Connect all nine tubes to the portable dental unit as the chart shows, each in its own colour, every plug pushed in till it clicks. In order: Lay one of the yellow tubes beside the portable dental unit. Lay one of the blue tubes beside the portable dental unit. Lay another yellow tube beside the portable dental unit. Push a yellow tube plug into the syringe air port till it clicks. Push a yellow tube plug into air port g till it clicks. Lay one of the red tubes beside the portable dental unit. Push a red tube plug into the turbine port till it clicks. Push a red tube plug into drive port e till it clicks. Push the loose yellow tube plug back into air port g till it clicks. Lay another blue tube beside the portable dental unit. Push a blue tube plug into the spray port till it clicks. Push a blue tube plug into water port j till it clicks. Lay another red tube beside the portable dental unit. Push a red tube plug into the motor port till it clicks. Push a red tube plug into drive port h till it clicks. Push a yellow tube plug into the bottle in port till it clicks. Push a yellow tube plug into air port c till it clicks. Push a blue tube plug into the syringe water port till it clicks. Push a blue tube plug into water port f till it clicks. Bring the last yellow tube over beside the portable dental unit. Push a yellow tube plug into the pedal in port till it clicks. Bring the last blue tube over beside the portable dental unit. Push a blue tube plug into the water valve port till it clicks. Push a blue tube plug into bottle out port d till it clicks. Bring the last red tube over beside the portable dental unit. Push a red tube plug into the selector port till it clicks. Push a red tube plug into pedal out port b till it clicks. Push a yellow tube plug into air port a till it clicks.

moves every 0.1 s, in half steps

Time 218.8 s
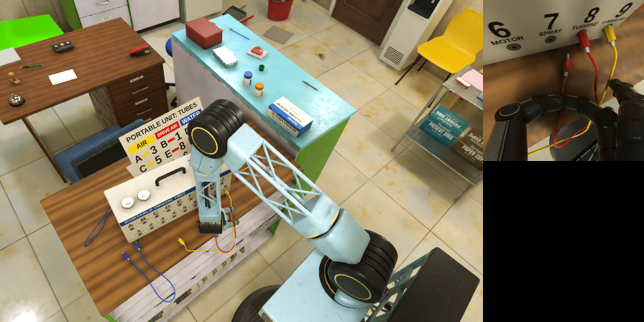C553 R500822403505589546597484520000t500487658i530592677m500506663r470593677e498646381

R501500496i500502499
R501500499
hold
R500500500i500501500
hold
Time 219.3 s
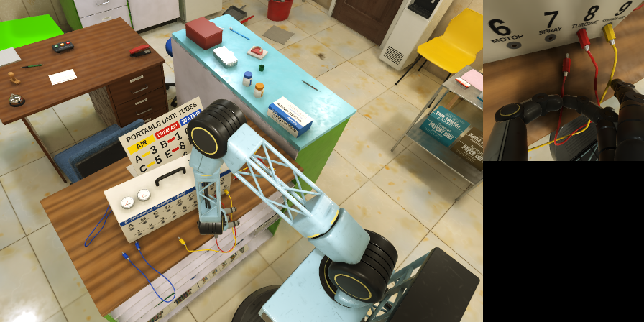C553 R500821403505589546597484520000t500487658i530594676m500506663r470594677e498646381

hold
hold
hold
hold
hold
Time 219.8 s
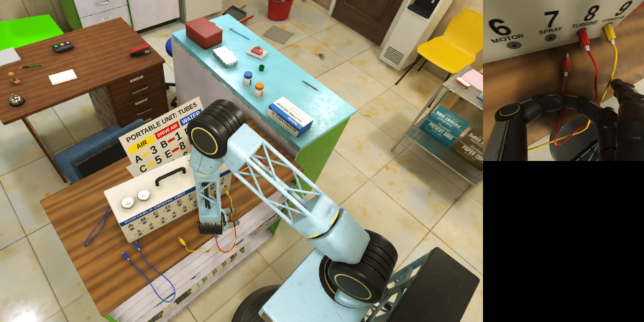C553 R500822403505589546597484520000t500487658i530595677m500506663r470594677e498646381

hold
R501480496503498494500
R503462491504494487500
R503452483504486484500m500484489
R502454480504480484500t500509495m500482487
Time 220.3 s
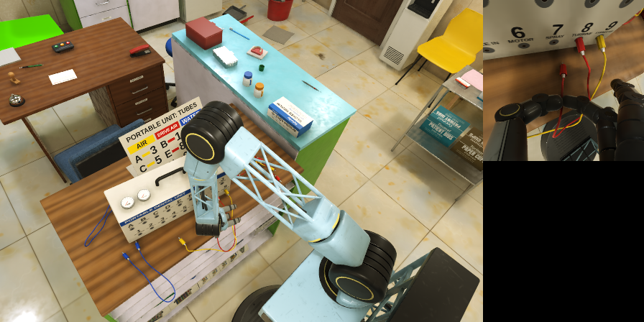C553 R500814400509587548593475527000t500487658i530594677m500506663r470594676e496640373

R500472475504474490500t500511494m500479485
R492494468504470496500t500512493m500477483
R489508465503468500500t500514492m500475481
R488516469501470504500t500515491m500473479e487522499
R490526479500478508500t500515490e490532516
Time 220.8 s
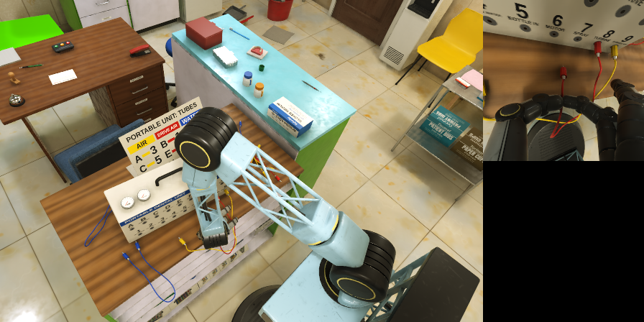C553 R498814392496586552582473550000t500488658i530594677m500506663r470594676e492639367

R490534487497486509500e499538533
R491538497496492507500
R493534502496496507500i500500499m500474479
R496520501497498506500t500508494i500508496m500483486r500508496
Rt500497499i500519490m500502494r500517491
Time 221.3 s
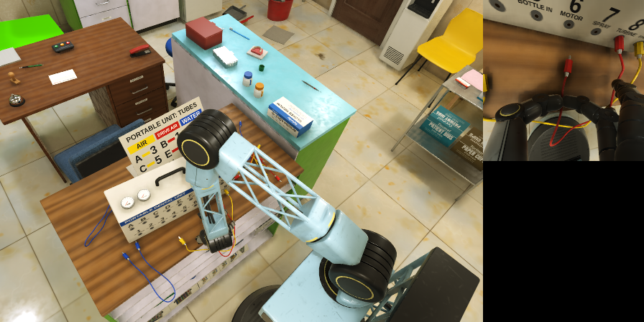C553 R495821392489586549581479555000t500487658i530599674m500506663r470598675e492648374

Rt500489500i500521488m500515497r500527483
Rt500487501i500516489m500517498r500522485
R500500500i500511491m500515501
Rt500495501i500510492m500506501r500505495
hold
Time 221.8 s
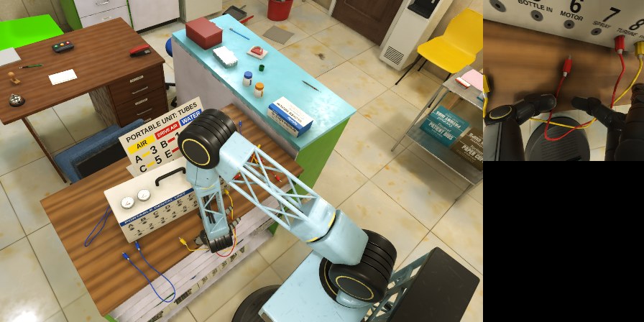C553 R495821392489586549581479555024t500475658i530623658m500523660r470622659e493648375

Rr500502498
Rr500503497
R500498500r500503497
R500480500r500505496
R500464503501500501500
